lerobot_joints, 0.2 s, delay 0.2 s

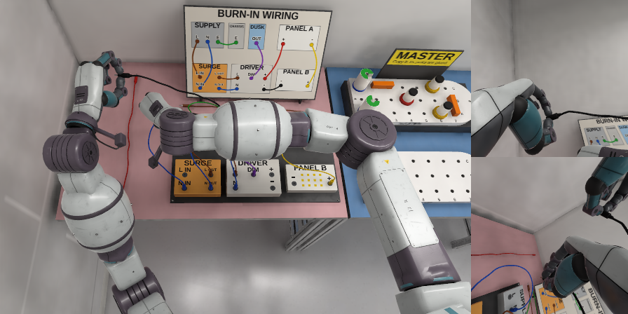R joints 96 10 -85 91 35 -81 46, 768 177 298, 33 -29 -90, 86 49 16, 0, tips 22 46 153, 33 62 154, 9 70 155. L joints 48 17 8 107 44 -64 9, 813 269 459, 61 -51 -61, -73 -8 -68, 0, tips 24 -45 133, 30 -69 135, 9 -56 79. Torso joints 552. Base. Camera 216 198 1201, 38 -18 -91, -28 -96 7
{"right_j1.pos": 95.5, "right_j2.pos": 10.3, "right_j3.pos": -84.9, "right_j4.pos": 90.9, "right_j5.pos": 34.8, "right_j6.pos": -81.4, "right_j7.pos": 46.0, "right_grip.pos": 0, "right_thumb_x.pos": 22.0, "right_thumb_y.pos": 46.0, "right_thumb_z.pos": 152.7, "right_index_x.pos": 33.2, "right_index_y.pos": 62.4, "right_index_z.pos": 153.9, "right_middle_x.pos": 9.2, "right_middle_y.pos": 70.2, "right_middle_z.pos": 154.7, "left_j1.pos": 48.4, "left_j2.pos": 17.2, "left_j3.pos": 8.2, "left_j4.pos": 106.8, "left_j5.pos": 43.6, "left_j6.pos": -63.9, "left_j7.pos": 9.4, "left_grip.pos": 0, "left_thumb_x.pos": 24.3, "left_thumb_y.pos": -44.5, "left_thumb_z.pos": 132.9, "left_index_x.pos": 30.5, "left_index_y.pos": -68.7, "left_index_z.pos": 134.9, "left_middle_x.pos": 8.7, "left_middle_y.pos": -56.0, "left_middle_z.pos": 78.8, "t1.pos": 551.9, "forward.pos": 0.0, "left.pos": 0.0, "turn_left.pos": 0.0}

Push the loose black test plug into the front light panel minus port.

{"right_j1.pos": 95.7, "right_j2.pos": 22.3, "right_j3.pos": -84.5, "right_j4.pos": 108.6, "right_j5.pos": 41.3, "right_j6.pos": -87.3, "right_j7.pos": 43.4, "right_grip.pos": 0, "right_thumb_x.pos": 20.2, "right_thumb_y.pos": 54.1, "right_thumb_z.pos": 150.1, "right_index_x.pos": 33.2, "right_index_y.pos": 62.5, "right_index_z.pos": 153.8, "right_middle_x.pos": 8.6, "right_middle_y.pos": 63.1, "right_middle_z.pos": 151.7, "left_j1.pos": 45.1, "left_j2.pos": 13.3, "left_j3.pos": 6.2, "left_j4.pos": 113.8, "left_j5.pos": 37.0, "left_j6.pos": -63.7, "left_j7.pos": 13.2, "left_grip.pos": 0, "left_thumb_x.pos": 26.4, "left_thumb_y.pos": -53.7, "left_thumb_z.pos": 129.7, "left_index_x.pos": 30.3, "left_index_y.pos": -57.1, "left_index_z.pos": 127.0, "left_middle_x.pos": 8.7, "left_middle_y.pos": -56.1, "left_middle_z.pos": 78.8, "t1.pos": 551.9, "forward.pos": 0.1, "left.pos": 0.0, "turn_left.pos": 0.0}
